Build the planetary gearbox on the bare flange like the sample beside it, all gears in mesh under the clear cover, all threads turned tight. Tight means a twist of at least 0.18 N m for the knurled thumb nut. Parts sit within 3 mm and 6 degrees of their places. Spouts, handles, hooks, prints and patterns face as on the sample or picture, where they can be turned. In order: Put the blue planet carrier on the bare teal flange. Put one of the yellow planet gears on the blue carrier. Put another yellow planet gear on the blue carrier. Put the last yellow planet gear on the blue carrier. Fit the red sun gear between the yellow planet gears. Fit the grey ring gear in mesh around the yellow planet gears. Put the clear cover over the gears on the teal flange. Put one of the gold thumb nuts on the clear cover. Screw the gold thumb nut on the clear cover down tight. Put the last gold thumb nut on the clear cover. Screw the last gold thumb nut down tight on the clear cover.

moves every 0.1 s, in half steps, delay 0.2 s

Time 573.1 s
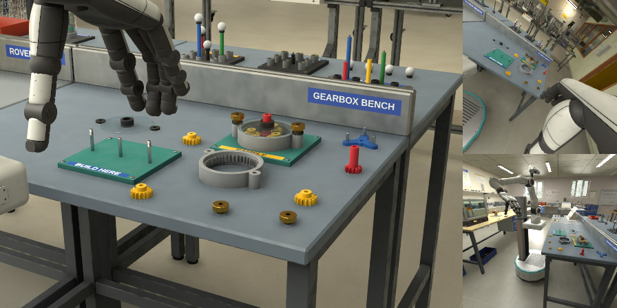C521 R460564437500600501557500582136t521485675i530648677m506649678r482650673l460647646e388483492

R499498502
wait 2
Re499508502
Re498516504
Re498518504
R498496504e498520504
Re498524504
Re499528502
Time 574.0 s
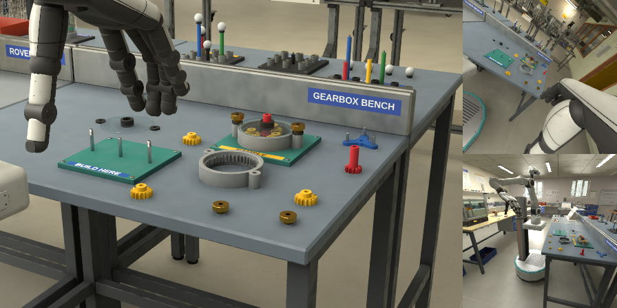C521 R460564437500600501557499582136t521485675i530648677m506649678r482650673l460647646e388486492

Re499530502
Re499534502
Re499538502
Re500540500
Re500540500
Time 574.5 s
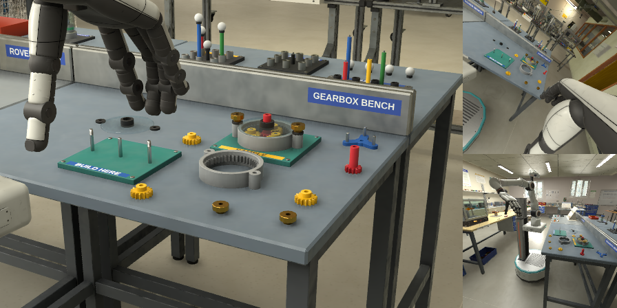C521 R460564437500600501557499582136t521485675i530648677m506649678r482650673l460647646e388494493

Re501540498
Re501542498
Re502542496
R500498504e503542497
Re503542497
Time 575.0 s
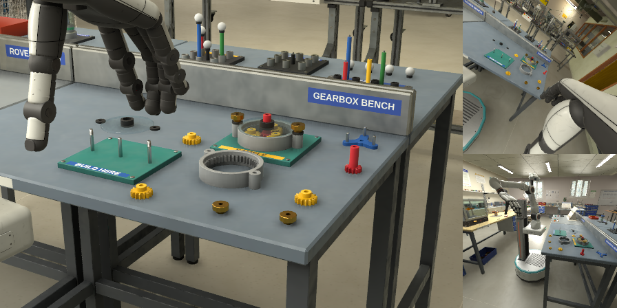C521 R460564437500600501557500582136t521485675i530648677m506649678r482650673l460647646e388505493

Re504544495
R499500502e505544494
Re505544494
Re506544492
Re506542492
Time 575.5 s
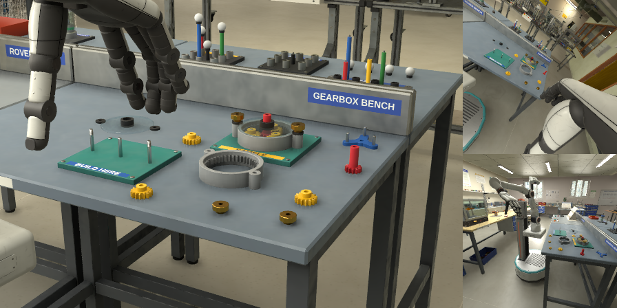C521 R460564437500600501557500582136t521484675i530648677m506649678r482650673l460647646e388517492

R498500504e506542492
Re506544492
Re507542490
Re507534490
Re505524494
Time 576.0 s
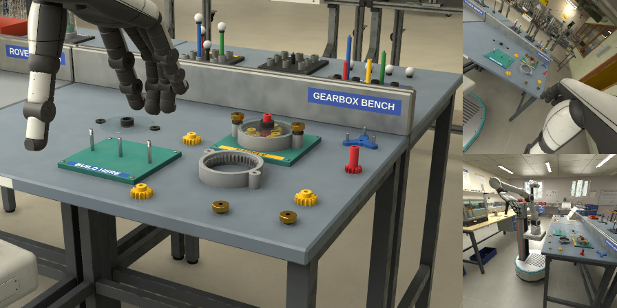C521 R460564437500600501557499582136t521484675i530648677m506649678r482650673l460647646e390528489

Re504520495
R500502504
Re502510496
hold
hold
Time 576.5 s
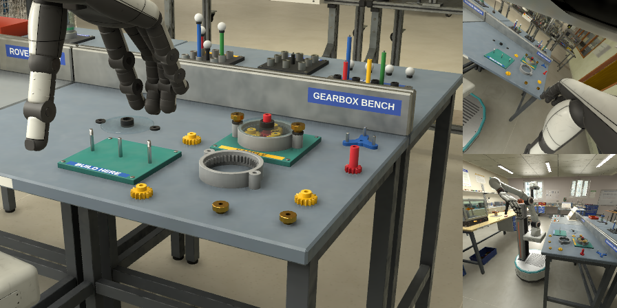C521 R460564437500600501557499582136t521484675i530648677m506649678r482650673l460647646e391535488

R499498502
hold
hold
hold
B499497500
B498489500
